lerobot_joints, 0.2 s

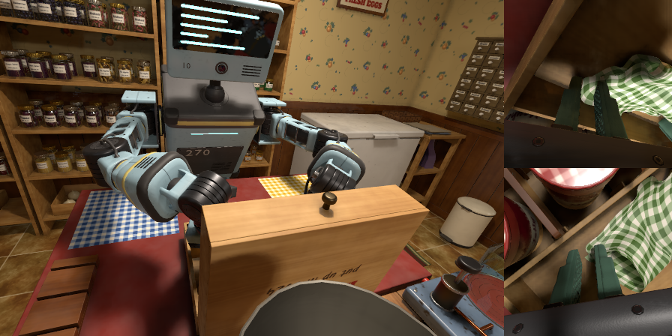R joints 122 13 -79 55 -78 97 -112, 614 -62 32, -21 26 -94, 41 90 16, 16. L joints 126 18 -88 59 -70 93 -114, 612 93 30, -21 -27 -94, 42 -89 16, 16. Torso joints 313. Base. Camera 1002 -179 468, -83 34 -45, 33 94 11
{"right_j1.pos": 122.2, "right_j2.pos": 12.6, "right_j3.pos": -78.6, "right_j4.pos": 55.0, "right_j5.pos": -77.7, "right_j6.pos": 97.0, "right_j7.pos": -112.1, "right_grip.pos": 14, "left_j1.pos": 126.1, "left_j2.pos": 18.1, "left_j3.pos": -87.7, "left_j4.pos": 59.0, "left_j5.pos": -69.5, "left_j6.pos": 92.9, "left_j7.pos": -113.9, "left_grip.pos": 14, "t1.pos": 312.7, "forward.pos": 0.0, "left.pos": 0.0, "turn_left.pos": 0.0}

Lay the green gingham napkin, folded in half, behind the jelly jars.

{"right_j1.pos": 122.2, "right_j2.pos": 12.6, "right_j3.pos": -78.6, "right_j4.pos": 55.0, "right_j5.pos": -77.7, "right_j6.pos": 97.0, "right_j7.pos": -112.1, "right_grip.pos": 14, "left_j1.pos": 126.1, "left_j2.pos": 18.1, "left_j3.pos": -87.7, "left_j4.pos": 59.0, "left_j5.pos": -69.5, "left_j6.pos": 92.9, "left_j7.pos": -113.9, "left_grip.pos": 14, "t1.pos": 312.7, "forward.pos": 0.0, "left.pos": 0.0, "turn_left.pos": 0.0}
